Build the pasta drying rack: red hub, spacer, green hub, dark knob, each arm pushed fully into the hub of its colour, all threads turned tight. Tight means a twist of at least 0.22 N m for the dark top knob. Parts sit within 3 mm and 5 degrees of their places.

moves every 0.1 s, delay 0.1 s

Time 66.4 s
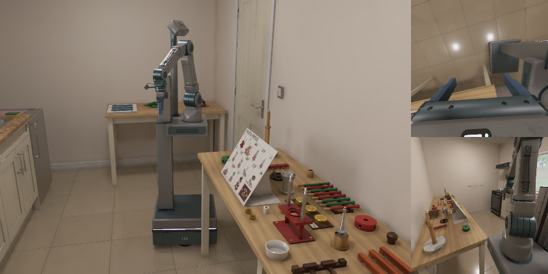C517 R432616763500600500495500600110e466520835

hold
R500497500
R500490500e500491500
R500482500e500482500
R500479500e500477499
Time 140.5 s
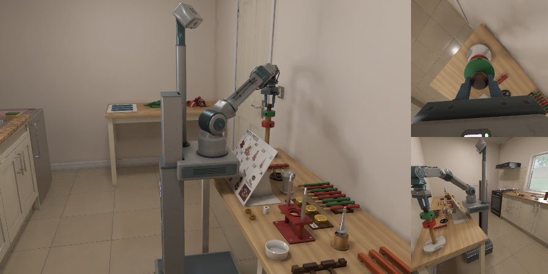C517 R603611783500600500589500454037e573552701

R500500500500513500490
R500500500500536500490
R500500500500553500500
R500500500500559500500
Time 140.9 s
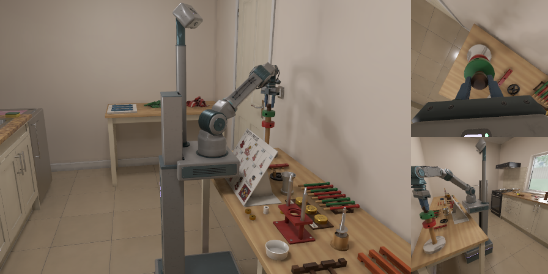C517 R603611783500600500562500421036e572551701

R500500500500560500500
R500500500500560500500
R500500500500560500500
R500500499500560500500
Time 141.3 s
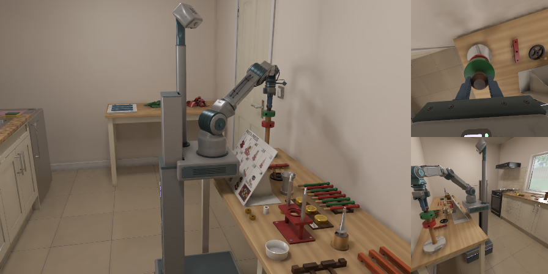C517 R603611784499600500493500400036e569549703

R500500499500561500500
R500500499500561499500e494495502
R500500499500560499500
R500500499500560500500
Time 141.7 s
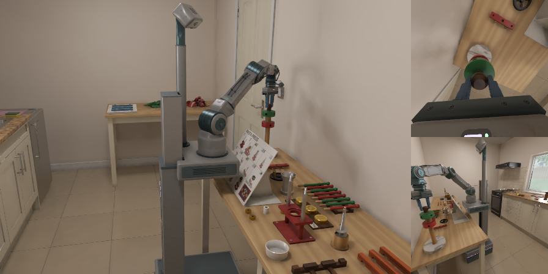C517 R603611784499600500414500449036e565547704

R500500499500560500500
R500500499500560500500
R500500499500560500500
R500500499500561500500
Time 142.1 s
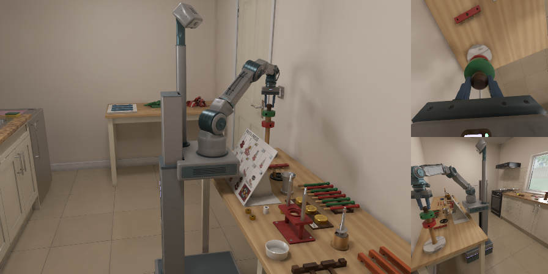C517 R603611784499600500405499531036e562545706

R500500499499561500500
R500500499499560500500
R500500499500560500500
R500500499500560500500
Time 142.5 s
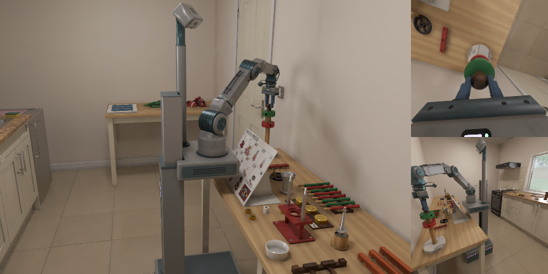C517 R603611784499600500461500592036e558544709

R500500499499560500500
R500500499499560500500
R500500499500561500500
R500500499500561500500
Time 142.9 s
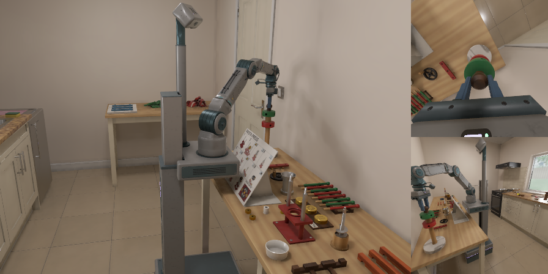C517 R603611784499600500543500590036e554543711

R500500499499560500500
R500500499499560500500
R500500499500560500500
R500500499500560500500
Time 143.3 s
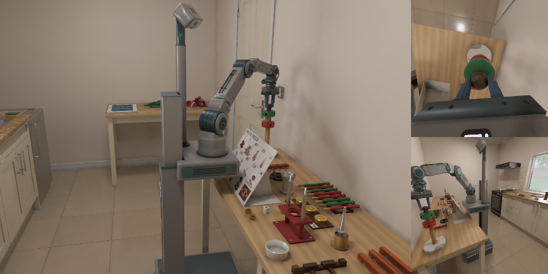C517 R603611784500600500593500537036e551543713

R500500500499560500500
R500500500499560500500
R500500500500548500500
R500500500500525500500
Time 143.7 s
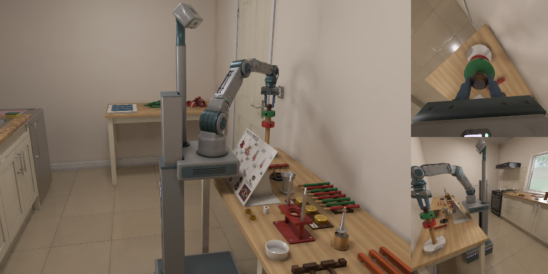C517 R603611784500600500587500450036e547544716

hold
hold
R500500499500500500511
hold
